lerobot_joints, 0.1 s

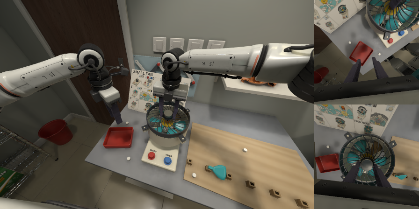R joints 106 2 -108 71 -69 79 -109, 495 26 208, 0 0 -100, -11 -99 0, 51. L joints 84 55 -73 112 -89 103 -159, 421 252 226, 0 0 -100, -58 -81 0, 44. Torso joints 390. Base. Head 10 42. Camera 152 15 585, 73 13 -67, 18 -98 0
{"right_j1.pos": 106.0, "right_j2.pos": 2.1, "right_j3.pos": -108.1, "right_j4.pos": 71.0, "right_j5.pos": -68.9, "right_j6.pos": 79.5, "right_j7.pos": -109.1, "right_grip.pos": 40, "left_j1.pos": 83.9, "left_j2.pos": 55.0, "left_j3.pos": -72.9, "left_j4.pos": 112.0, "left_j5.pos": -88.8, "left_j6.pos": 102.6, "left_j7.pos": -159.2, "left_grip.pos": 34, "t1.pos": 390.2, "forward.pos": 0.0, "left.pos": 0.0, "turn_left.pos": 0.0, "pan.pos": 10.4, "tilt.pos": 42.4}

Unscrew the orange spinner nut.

{"right_j1.pos": 107.9, "right_j2.pos": 3.9, "right_j3.pos": -107.0, "right_j4.pos": 72.1, "right_j5.pos": -67.9, "right_j6.pos": 81.3, "right_j7.pos": -109.7, "right_grip.pos": 32, "left_j1.pos": 85.1, "left_j2.pos": 48.6, "left_j3.pos": -74.8, "left_j4.pos": 109.1, "left_j5.pos": -89.4, "left_j6.pos": 102.1, "left_j7.pos": -155.6, "left_grip.pos": 34, "t1.pos": 387.3, "forward.pos": 0.0, "left.pos": 0.0, "turn_left.pos": 0.0, "pan.pos": 10.5, "tilt.pos": 42.4}
